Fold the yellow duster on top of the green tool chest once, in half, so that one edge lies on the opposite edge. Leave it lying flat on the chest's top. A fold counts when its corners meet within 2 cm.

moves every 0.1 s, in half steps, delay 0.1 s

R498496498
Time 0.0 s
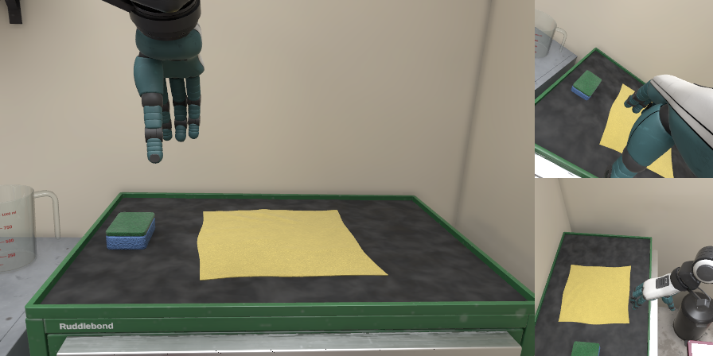C516 R473521369500600500495500600096t515488623i521606624m504606625r487607622e449462251

Rm500498500
Ri498500500m500481499r500489501
Ri496500500m500456485r500458494
Ri495500500m502446462r502437467
Rm502460457r503451448
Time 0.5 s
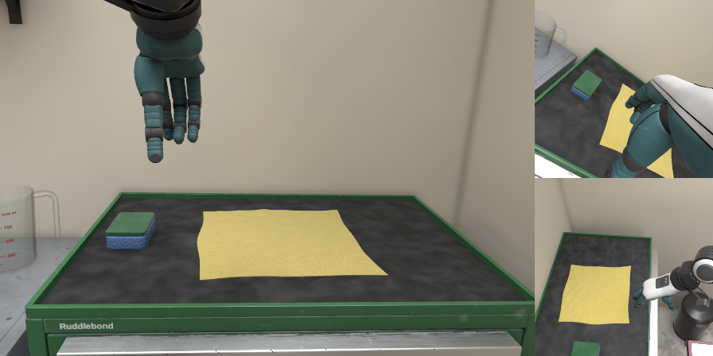C516 R473521369500600500495500600080t515488623i517606624m504560608r488561612e449462251

Ri498500500m502484470r502480459
Rr501497480
Rm500499494r500499493
Rt500501500i500499500m500500496r500500495
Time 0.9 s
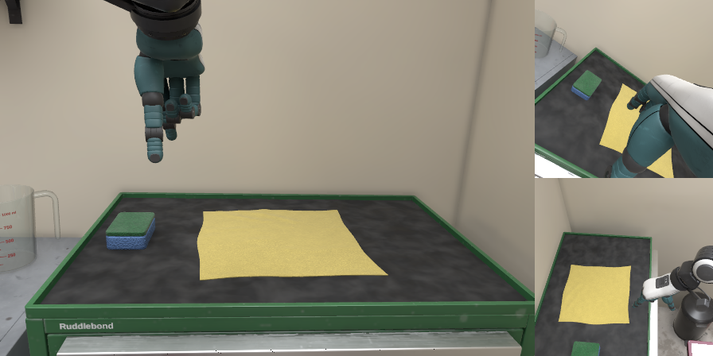C516 R473521369500600500495500600072t515488623i515605624m506544577r490540570e449462251

R500504518500504500500t500512501i500489501
R503512551500510500500t500515501i500487501
R506520577500514500500t500514501i500485501
R510528592500516498500t500513500i500486500
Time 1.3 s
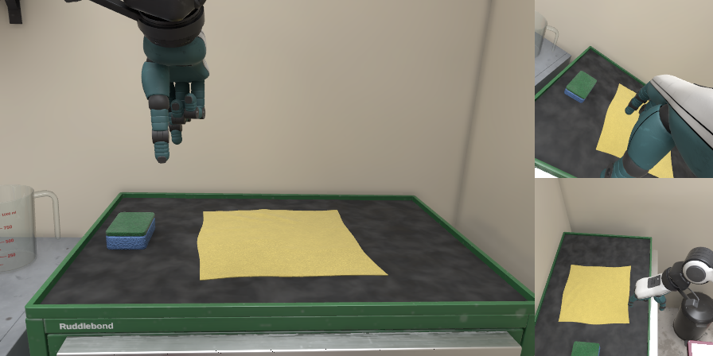C516 R474523377500600499500501600053t515501624i515593625m506544575r490540567e448459257

R511534598502518498500t500514500i500487500
R509536598502518500500t500513500i500489500
R509538598502516500500t500505500i500495500m500500499r500500499
R509540598502514498500t501515498i501485498m500500497r500500497
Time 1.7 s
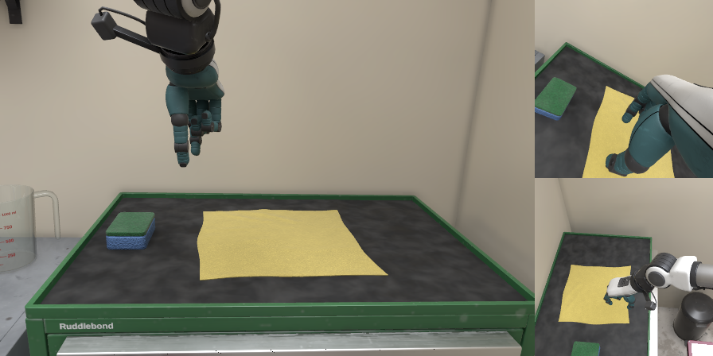C516 R477533402500600499514501599028t515517624i515577625m506544574r490540566e447451288

R509542594502514498500t500502500i500498500m500499500r501500500
R509546596500514500500t500505499i500494499r500500501
R510548592500512500500t499495501i499505501m500500501
R508550592502510498500
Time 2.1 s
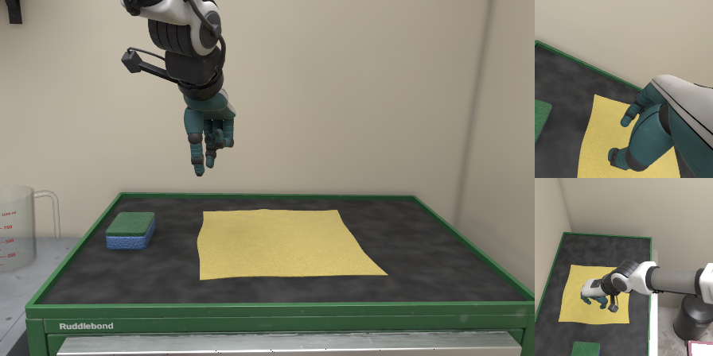C516 R479543423500600499524501597019t515522624i516570625m506543574r490540566e445452315

R508550590502510498500
R508554588502510500500t500499500
R509558584502510500500
R509564582502508498500
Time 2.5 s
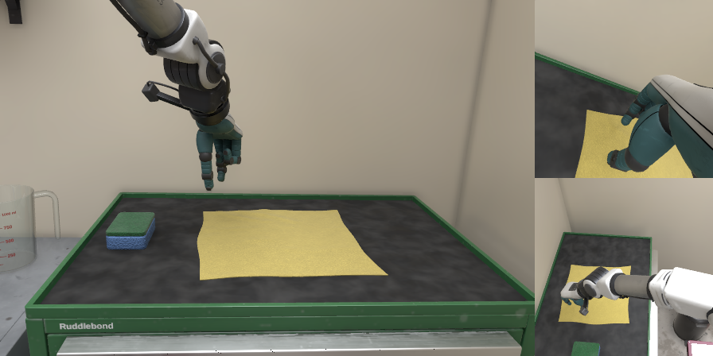C516 R481556443500600499532501595025t515519625i515574626m506543574r490540566e444458339

R506558572502506498500
R504548557
R503528535502502500500
R500508512
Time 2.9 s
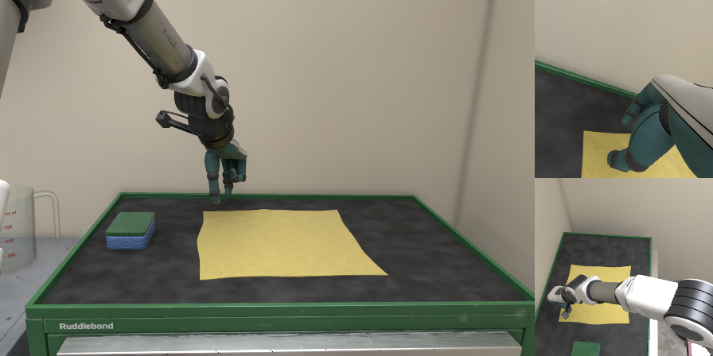C516 R483567456500600500534500594025t515519624i515574626m506543574r490540566e444466354

hold
R496496497
hold
hold
hold
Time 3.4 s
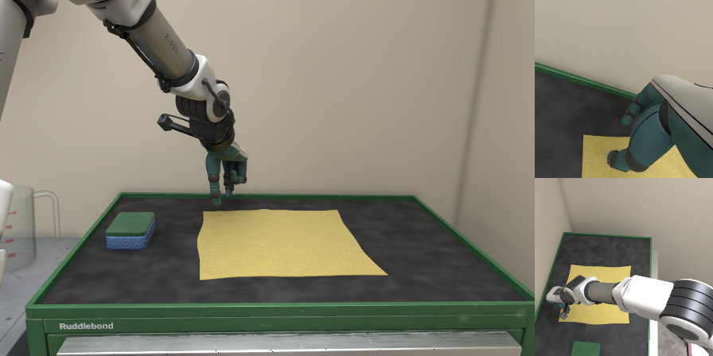C516 R483567457500600500534500594025t515519624i515574626m506543574r490540566e444466354

R497494495
R497492495
hold
hold
hold
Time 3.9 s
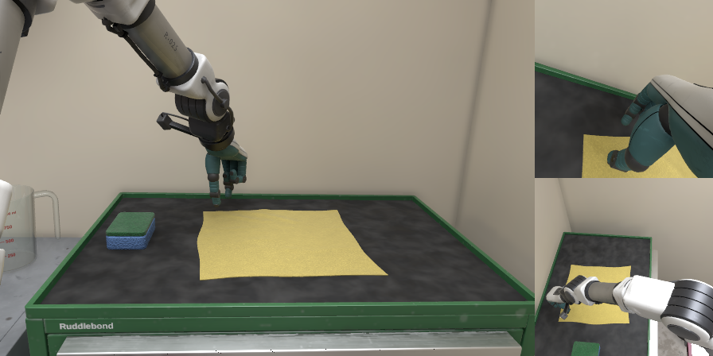C516 R483567456500600500534500594025t515519624i515574626m506543574r490540566e444466353

R499510490
R500522484
R500524486
R499522494
R498518498
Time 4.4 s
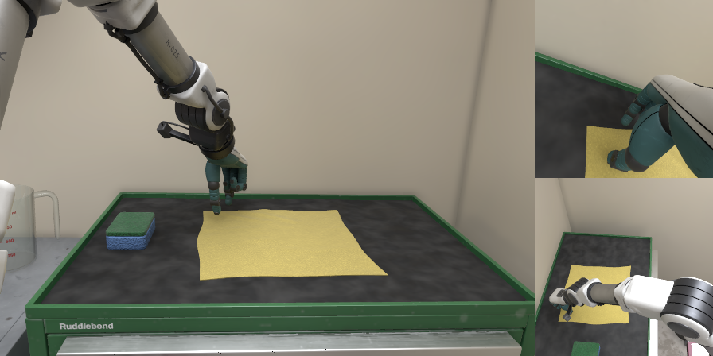C516 R483572454500600500534500594025t515519624i515574626m506543574r490540566e446466354

R498514498
hold
Ri500501500
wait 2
R497504495t500505500i500496500
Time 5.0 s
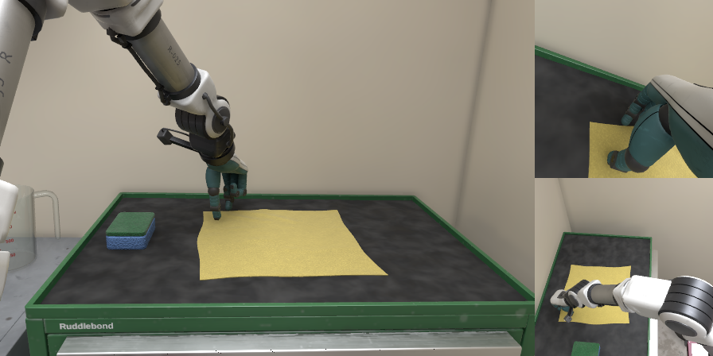C516 R483573454500600500534500594025t515519624i515574625m506543574r490540566e447466355

R497502494
R495502491i500495500
R495502491t500504500i500495500
R495502491t500504500i500495500
R495502491t500504500i500494500
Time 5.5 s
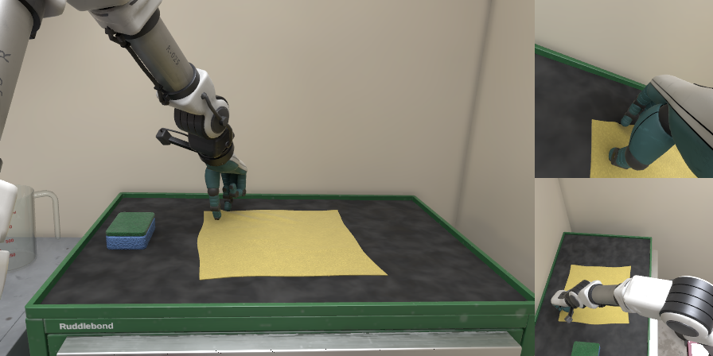C516 R483573454500600500534500594019t515523624i515572626m506543574r490540566e446466354

R495502491t500504500i500493500
R495502491t500504500i500493499
R495502489t501504500i501491499
Rt500504500i501492499
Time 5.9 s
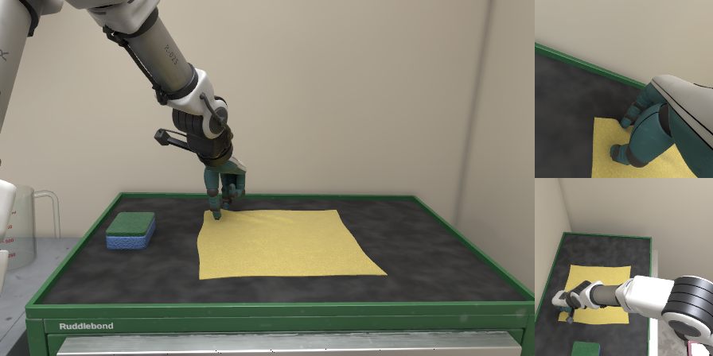C516 R482573452500600501534499594012t515528624i515567626m506543574r490540566e446465353

R497502492t500503500
R495502491t500503500i500495500
Rt500503500i500496500
Rt500503500i501495500
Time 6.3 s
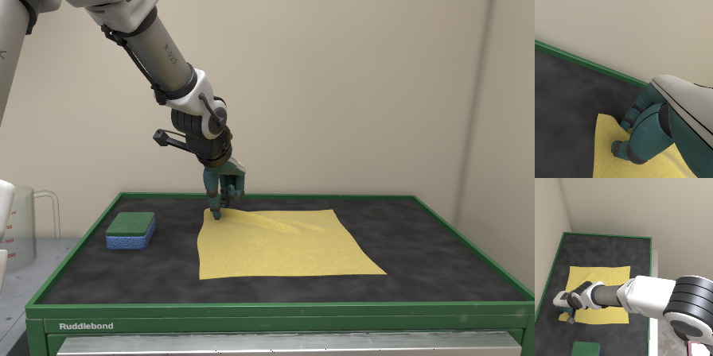C516 R482573451500600501534499594005t515533624i515562626m506543574r490540566e446465352

Rt500504500i501493500
Rt500504500
R497504495498500500500t500504500i501491499
R497502494t500504500i501490498
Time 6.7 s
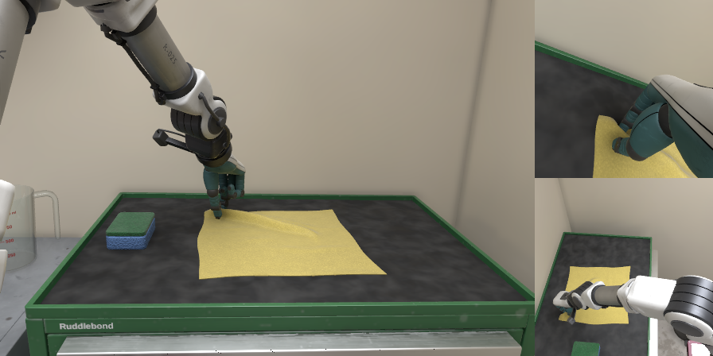C516 R482573451500600501535499594000t515537624i516560627m506543574r490540566e446465352

R495488489498496500500t500504500i502490497
R496470487498492500500t500504500i501492498
R498454486500488500500t500506500
R498454486500488500500t500505499i500496499
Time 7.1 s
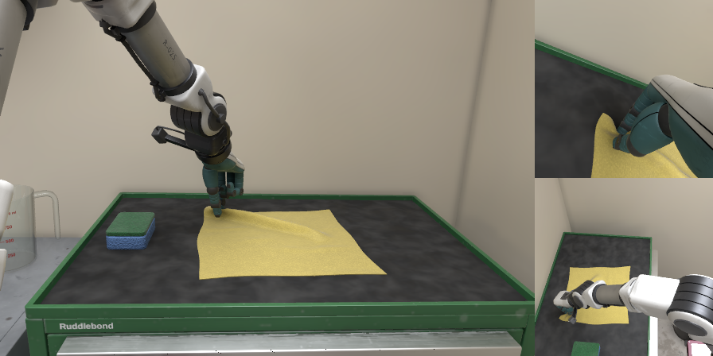C516 R481569450500600500531500595000t515538625i516553626m506543574r490540566e448463348

R497468490t501510497i502490497m500500499r500500498
R497488495t501514495i502486495m500500497r500500497
Rr500500497
R498496498m500500497r500500497
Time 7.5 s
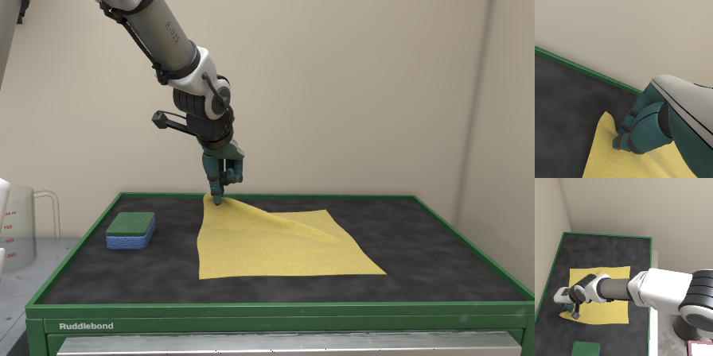C516 R481564448500600500527500596000t515539625i516553626m506544572r490540564e448461345

Rm500500497r500500497
R499490496500498500500m500500497r500500497
R500464488500494500500m500500497r500501497
R501438478500490500500m500500497r500501497
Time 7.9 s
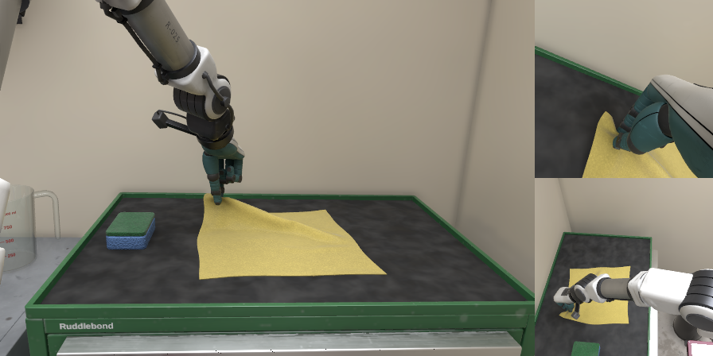C516 R482563448500600500526500597000t515539625i516553626m506544568r490540560e449460343

R503422466500486500500m500500497r500501497
R506422458500482500500m500500497r500501498
R509426447500478500500
R508442439500474500500m500501498r500501499
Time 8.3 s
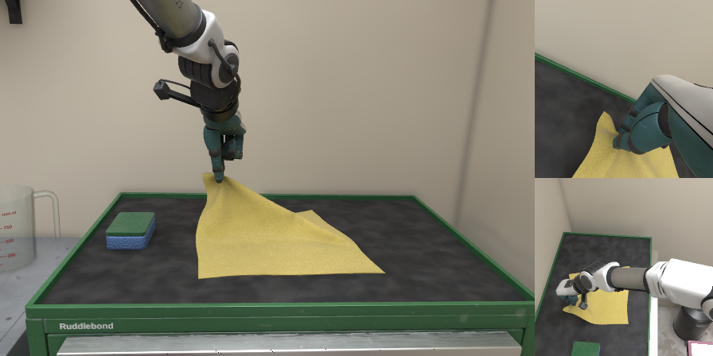C516 R483548440500600500514500599000t515539625i516553626m506544564r490542557e451455330

R506470430500470502500r500501499
R500504427500468502500
R495532431500470500500
R491552434500472500500
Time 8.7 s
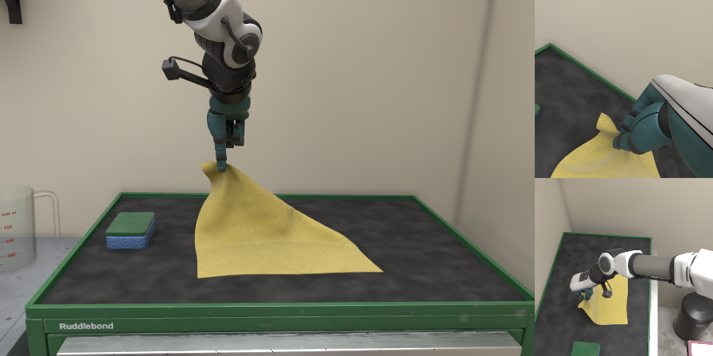C516 R484543428500600500495500600000t515539625i516553626m506545563r490543556e452453321

R493560436500472500500
R497560435500472500500
R498560437500474500500
R498558439498472500500
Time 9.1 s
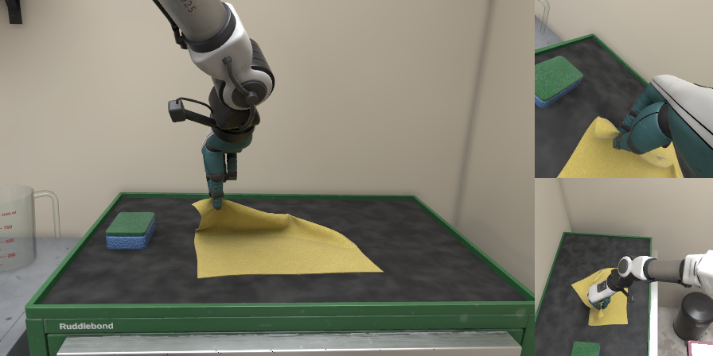C516 R483556414500600501474499597000t515539625i516553626m506545563r490543556e453453318

R501550446498470500500
R502542454500468500500
R501532466500474500500
R499518478500482500500
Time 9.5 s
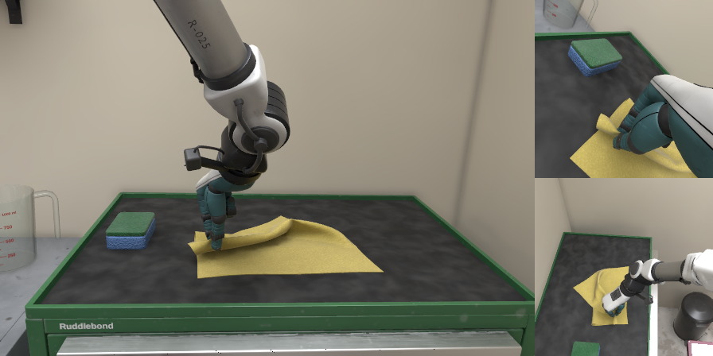C516 R484569401500600501451500587000t515539625i516553626m506545563r490543556e459454322

R500508488500490500500
hold
hold
hold
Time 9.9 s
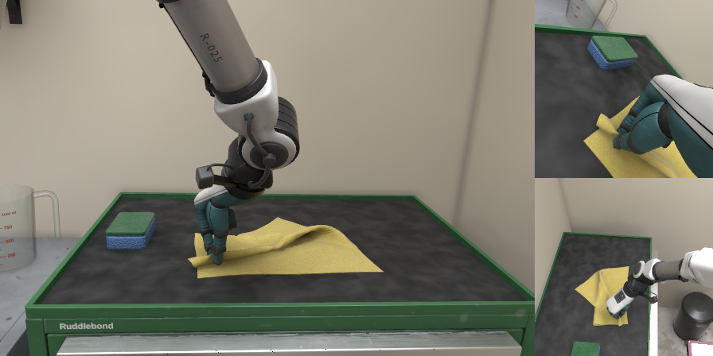C516 R484571399500600500446500584000t515539625i516553626m506545563r490543556e460455322

R499496496t501510497i502490497m500500501r500500501
R501496494t501497499i500504500m500499505r500498505
R503496492t500484499i499517500m500498508r500499505
R501498492t500481499i498523500m500500506r500498507
R501498492t500484499i498522499m500500506r500499506
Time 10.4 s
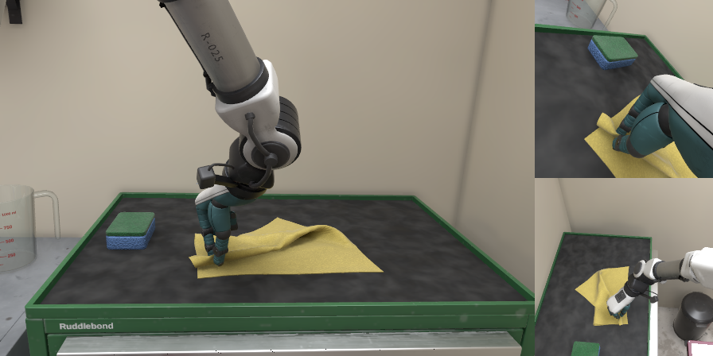C516 R485571398500600500446500584007t515531625i516561627m506543569r490542560e460454322

R501496492t500492500i499509499
R503496492i500501499m500500502
R503492492m500500501
R504470488
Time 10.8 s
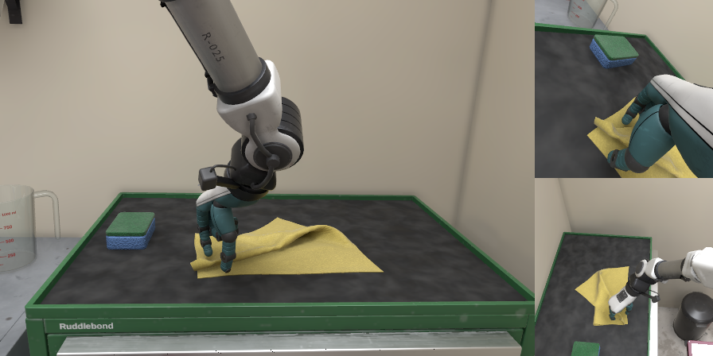C516 R485571397500600500446500584025t515519624i515576626m506543573r490540566e460454322

R507448491
R520442517500506500500
R534450549498512500500
R539464572498516500500
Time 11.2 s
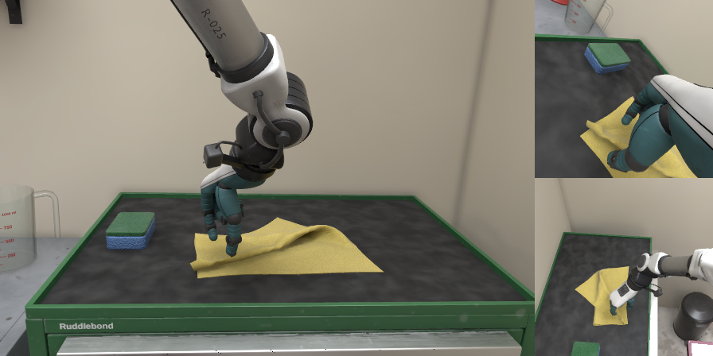C516 R488563398500600501447499585025t515519625i515575625m506543574r490540566e457453318

R539476586500520500500
R538486588502520500500
R540492590502520498500
R540500588502520498500
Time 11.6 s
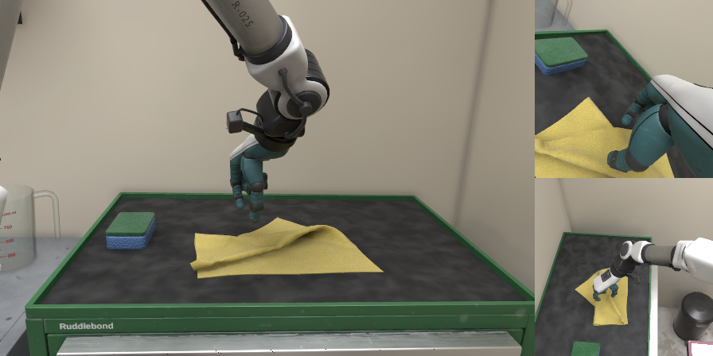C516 R498557418499600500461500592025t515519625i515575625m506543574r490540566e464458330

R540510588502520498500e523532570
R539520582500520500500
R536526580500520500500
R533528567502516498500
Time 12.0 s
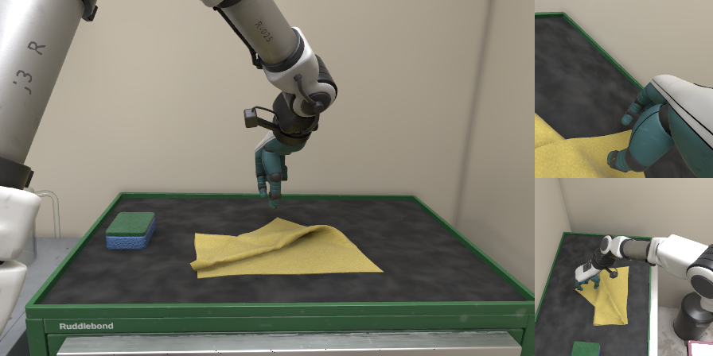C516 R507561438499600499475501597025t515519625i515575625m506543574r490540566e469465346

R524524548502512498500
R511512524
hold
hold
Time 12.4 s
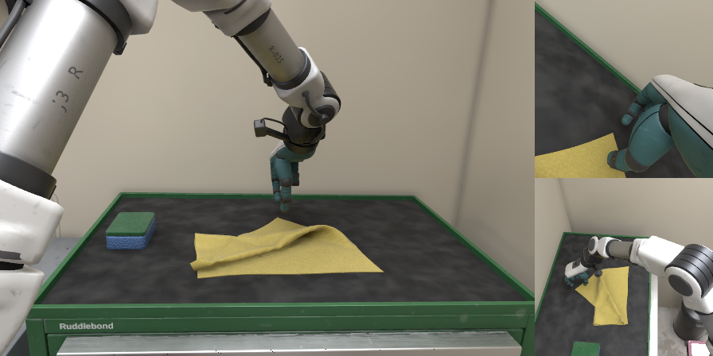C516 R512565447500600500482500598025t515519625i515575625m506543574r490540566e471469351

hold
R499510496
R497524495
R497528495500498500500
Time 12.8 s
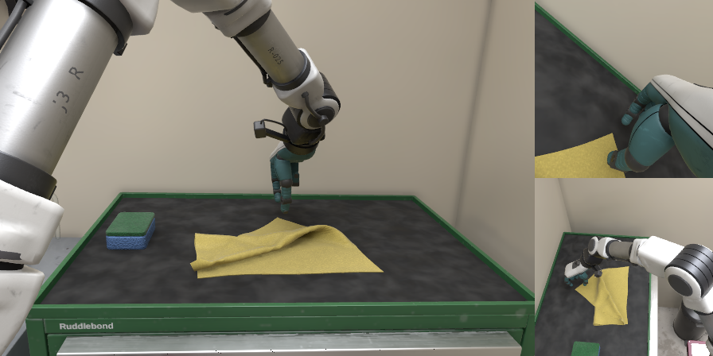C516 R512567446500600500482500598025t515519625i515575625m506543574r490540566e472470352

R497524495
R499518496
R498512498
hold
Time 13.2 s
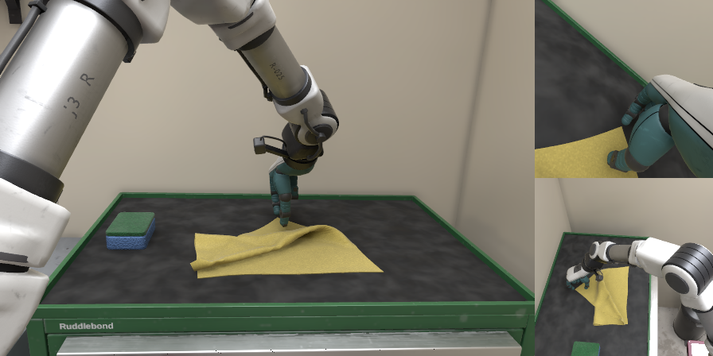C516 R512573446500600500481500598025t515519625i515575625m506543574r490540566e474471353

hold
hold
R499500496t500505500i500495500
R499500494
R499500494t500505500i500495500
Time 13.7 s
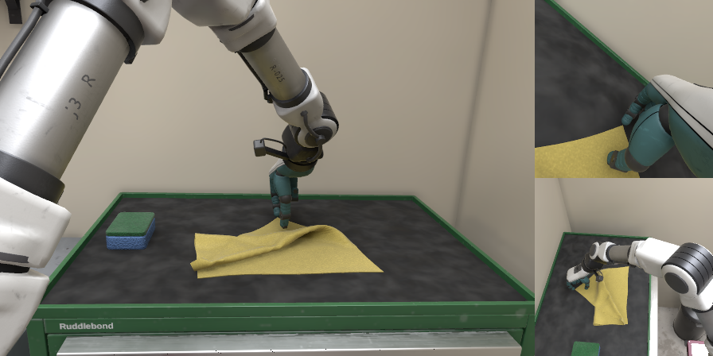C516 R512573446500600500481500598023t515520625i515573625m506543574r490540566e474471353

R497500494t500505500i500495500
R497500492t500505500i500495500
R499500492t500505500i500495500
R499502492t500505500i500494500
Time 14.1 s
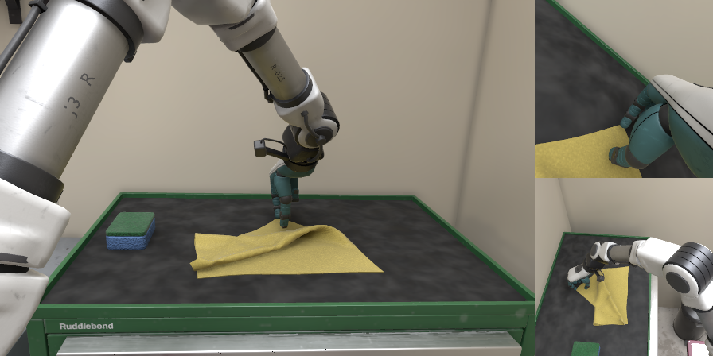C516 R512573445500600500481500598016t515525625i515568626m506543574r490540566e474470352

Rt500506500i500494500
R499502492t500506500i500494500
R499502490t500505500i501492500
R499502490t500506499i501491499
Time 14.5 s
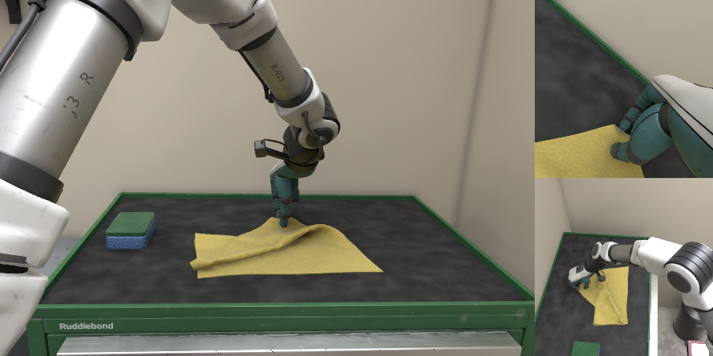C516 R512573444500600500481500598009t515530625i515565626m506543574r490540566e474470351

R499502490t500506500i501490499
Ri501491499
Rt500504500i501492499
Rt500505500i501493499
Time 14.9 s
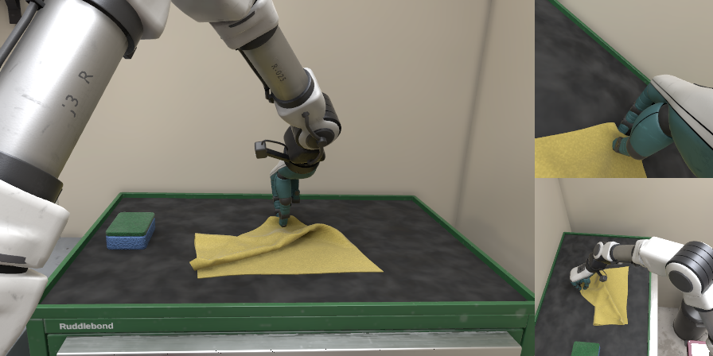C516 R512573443500600500481500598000t515537625i516555626m506543574r490540566e474470351

Rt500506500i501494499
Rt500507499i501494498
R501498496t500507498i501493498
R505480491500494500500t501512496i502489496m500500498r500500498
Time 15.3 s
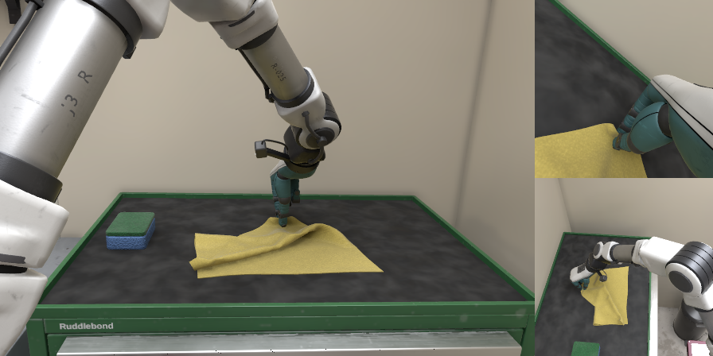C516 R512573443500600500481500598000t515538626i516553626m506543574r490540566e474470351

R510456485500488500500t501514495i502487495m500500497r500500497
R515436482500484500500m500500497r500500497
R512436484500484500500m500500497r500500497
R508456487m500500497r500500497
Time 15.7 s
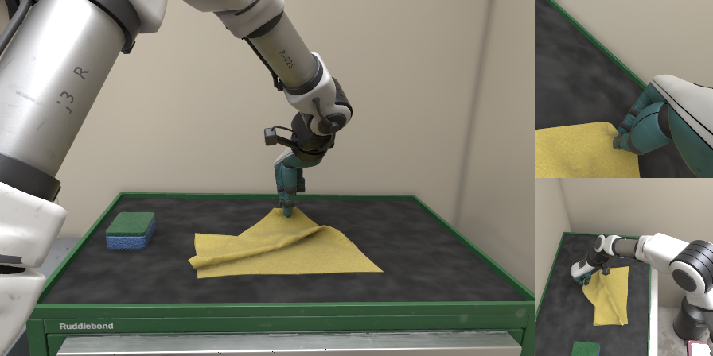C516 R515564440500600500472500596000t515539625i516553626m506543571r490541563e474468347

Rm500500497
R498496498m500500497r500501497
Rm500500497
Rm500500497r500501497
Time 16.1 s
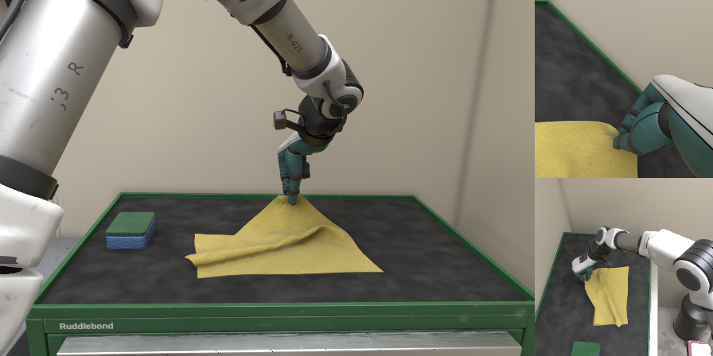C516 R516560439500600500470500595000t515539625i516553626m506543567r490541560e474467346

R501492494500498500500m500500497
R513472482500492500500m500501498r500501498
R525452465502484500500
R533450454502480500500m500501499r500501499
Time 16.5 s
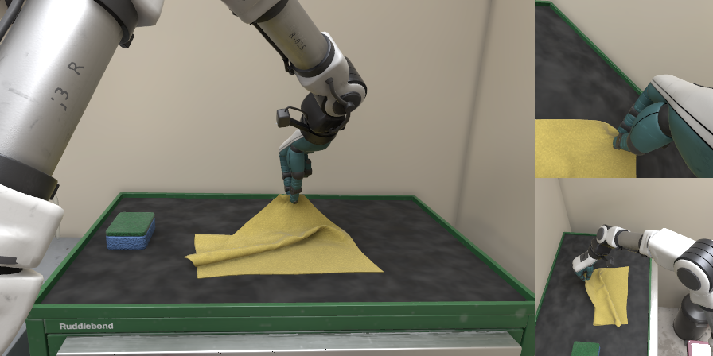C516 R518557437500600500466500594000t515539625i516553626m506544564r490542556e475466344

R538456447500480500500
R540468443498482500500
R545476439500480500500
R543490437500480500500
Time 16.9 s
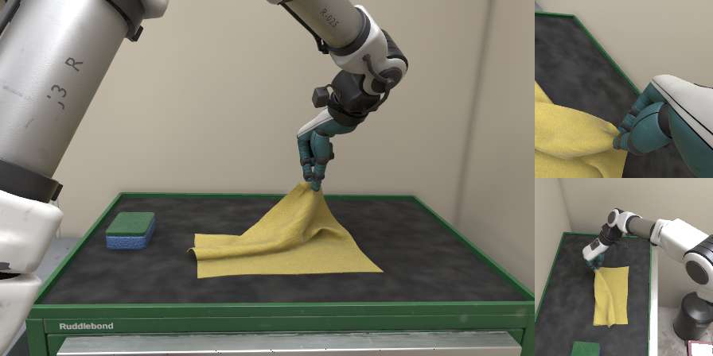C516 R527549425500600500453500588000t515539625i516553626m506545563r490543556e479466339

R543502435500478500500
R537516438500478500500
R536528440500478500500
R531540448498478500500
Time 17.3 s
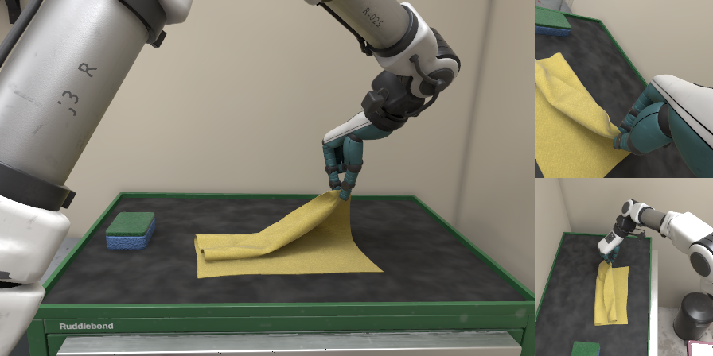C516 R535550414500600501440500580000t515539625i516553626m506545563r490543556e484467337

R526552457498478500500
R519562464500478500500e538530517
R514564474500478500500
R506558483500482500500
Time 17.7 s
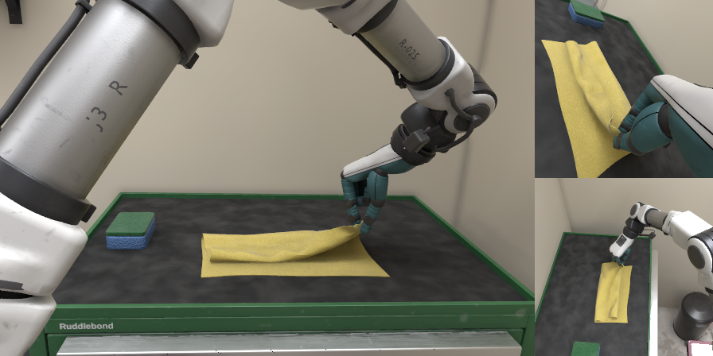C516 R542564403500600500426500568000t515539625i516553626m506545563r490543556e494473339

R503542490500486500500
R499518496
R498502498
hold
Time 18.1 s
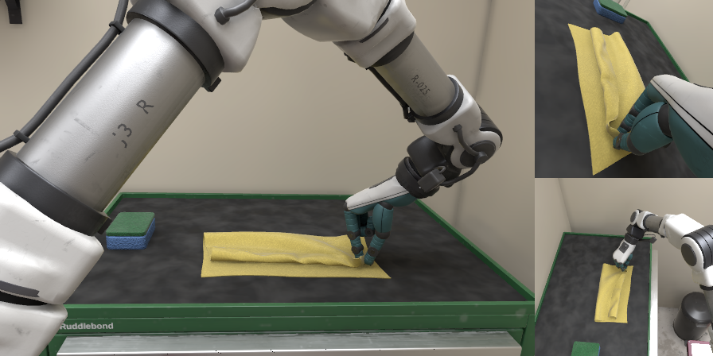C516 R543572402500600500421499561000t515539625i516553626m506545563r490543556e497476341

hold
hold
R498480498
R498464498
R501460490500502500500
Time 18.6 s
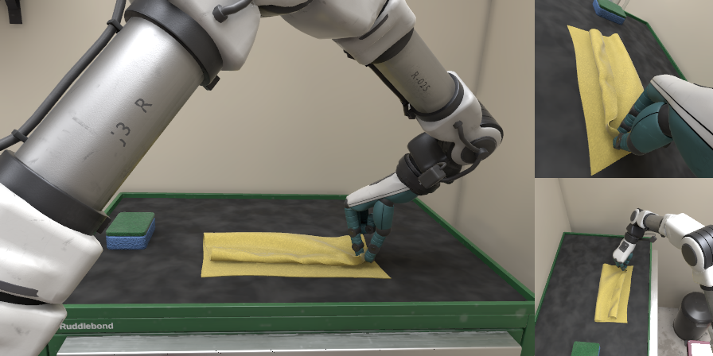C516 R543568402500600500421500561000t515539625i516553626m506545563r490543556e496475340

R504468482500506500500
R505494478500510500500
R502520482500514500500
R502530488
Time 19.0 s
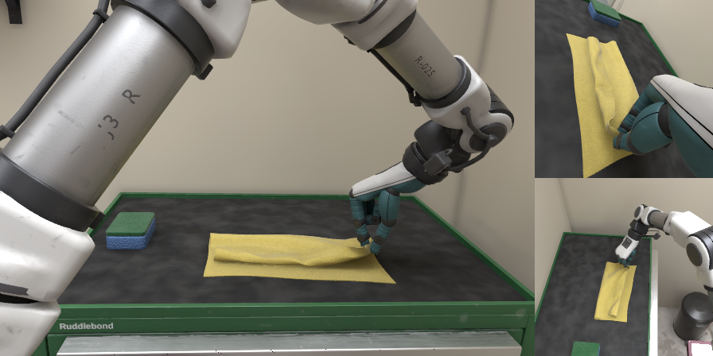C516 R544567399500600500425500567000t515539625i516553626m506545563r490543556e495473338

R499528494
R496516497
hold
R498496498
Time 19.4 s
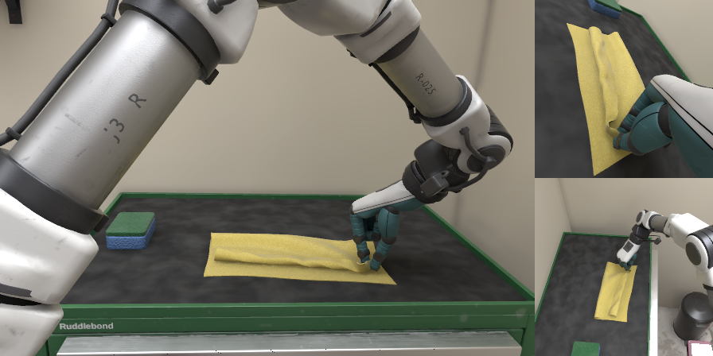C516 R544572398500600500426500567000t515539625i516553626m506545563r490543556e496474338

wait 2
Rt501505498i501495498m500500502r500499502
R498494498t500491499i499510500m500499507r500499505
R498492498t500481499i498520500m500499507r500498509
Rt500480500i499521500r500498508
